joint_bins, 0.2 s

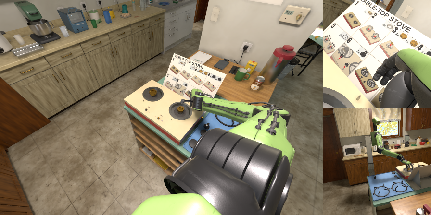R joints -24 63 89 -48 98, 393 -623 991, 22 -22 -95, 48 -83 30, 62, tips 15 8 124, 24 85 126, 6 85 125, -10 40 66. Torso joints 881. Base. Head -45 50. Camera 104 -55 1632, 46 -45 -77, -71 -71 0

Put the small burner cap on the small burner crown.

112 140 121 164 128 167 128 128 128 128 128 128 128 128 128 128 128 128 128 128 128 128 128 128
